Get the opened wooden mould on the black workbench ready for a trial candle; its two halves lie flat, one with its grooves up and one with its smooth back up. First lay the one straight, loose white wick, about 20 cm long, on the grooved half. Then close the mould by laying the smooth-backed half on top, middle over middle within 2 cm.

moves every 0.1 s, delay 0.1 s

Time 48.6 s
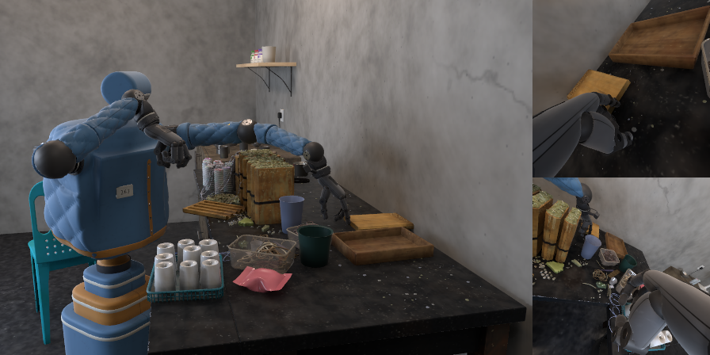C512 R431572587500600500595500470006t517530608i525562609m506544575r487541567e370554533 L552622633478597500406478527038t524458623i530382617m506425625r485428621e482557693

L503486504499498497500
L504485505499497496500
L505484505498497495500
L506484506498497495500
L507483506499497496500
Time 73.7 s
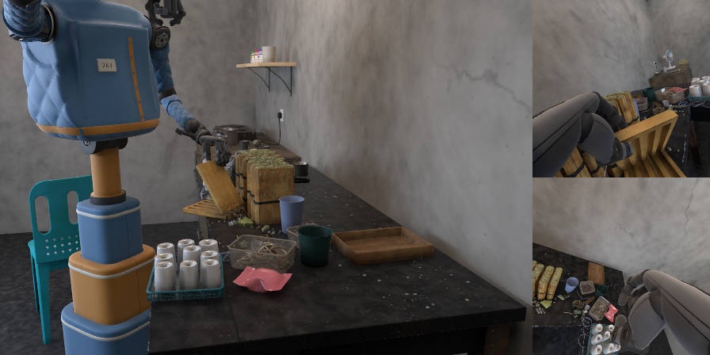C512 R431472588500600500595500470006t517530608i525562609m506544575r487541567e358453541 L452585676516583447421543544017t516474624i525440625m506440624r486440621e387526772

L492503504t500502500i501494500m500494500
L495501502t501500500r500496500
hold
Lt501497500
Lr500499500
Lt501497500i501492500m500492500r499493500
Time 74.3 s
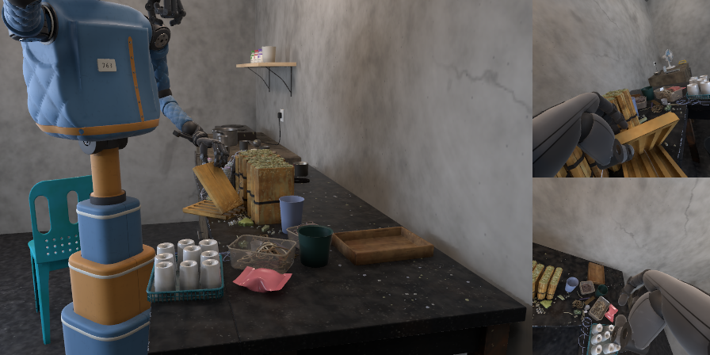C512 R431472588500600500595500470006t517530608i525562609m506544575r487541567e358453541 L450587677516583447421543543026t517476623i525434625m506434624r486434621e383527771

Li501487501m500489501r499487502
Li501484501m500485503r499485502
Li501484500m500484502r499485501
Li502484499m500484501r499484500
Lt500499500i502484498m500484500r499484499
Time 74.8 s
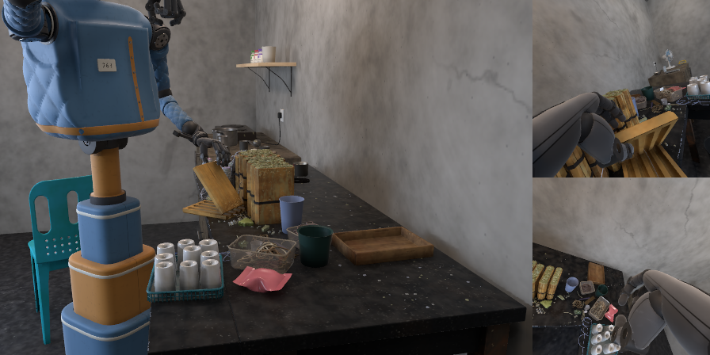C512 R431472588500600500595500470006t517530608i525562609m506544575r487541567e358453541 L450587677516583447421543543043t517475624i527414626m506415627r484415622e383527771

Li502484497m500484499r499484498
Li502485496m500484498r499484497
Li501487496m500484497r499485496
Li501491497m500484496r499487496
Li501494498m500486496r499490497
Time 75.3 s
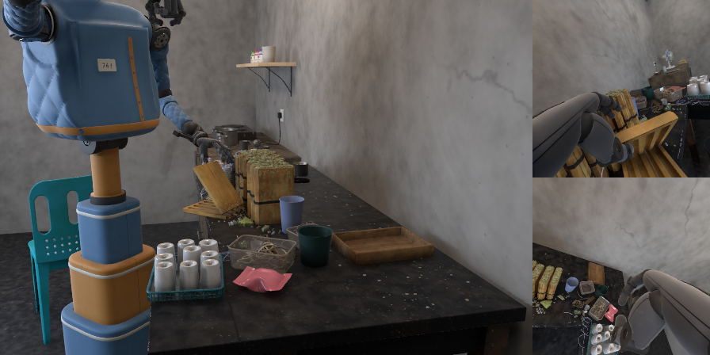C512 R431472588500600500595500470006t517530608i525562609m506544575r487541567e358453541 L450587677516583447421543543068t517475624i529391621m506389625r482390619e383527771

Li500496499m500490497r499493498
Li500496499r499495498
L499499501i500496499
L494503502502501498500i501495498m500499500
L489508504504502497500r500499500
